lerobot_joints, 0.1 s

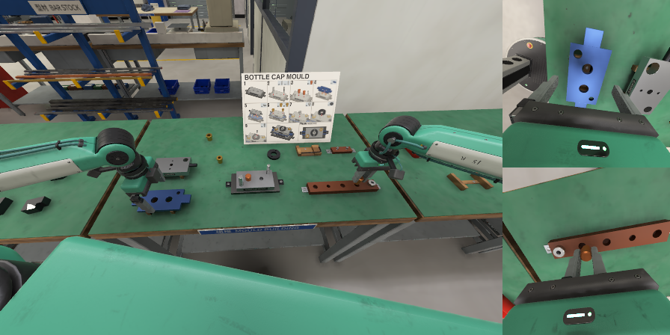R joints 97 58 -107 109 -91 78 -142, 549 -310 61, 1 0 -100, -22 98 -1, 21. L joints 94 87 -103 138 83 -84 -26, 361 374 69, 0 0 -100, 98 22 0, 107. Torso joints 612. Camera 130 13 548, 63 11 -77, 17 -98 0
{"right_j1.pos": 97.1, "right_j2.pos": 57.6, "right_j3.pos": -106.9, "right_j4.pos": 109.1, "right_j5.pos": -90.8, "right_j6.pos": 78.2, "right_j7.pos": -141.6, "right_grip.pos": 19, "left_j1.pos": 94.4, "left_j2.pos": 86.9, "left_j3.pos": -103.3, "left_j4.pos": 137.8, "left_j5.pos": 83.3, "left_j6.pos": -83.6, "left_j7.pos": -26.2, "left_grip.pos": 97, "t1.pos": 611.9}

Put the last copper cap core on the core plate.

{"right_j1.pos": 99.4, "right_j2.pos": 53.9, "right_j3.pos": -106.6, "right_j4.pos": 110.5, "right_j5.pos": -88.8, "right_j6.pos": 79.5, "right_j7.pos": -136.9, "right_grip.pos": 0, "left_j1.pos": 94.5, "left_j2.pos": 86.9, "left_j3.pos": -103.2, "left_j4.pos": 137.7, "left_j5.pos": 83.5, "left_j6.pos": -83.7, "left_j7.pos": -26.3, "left_grip.pos": 97, "t1.pos": 610.8}
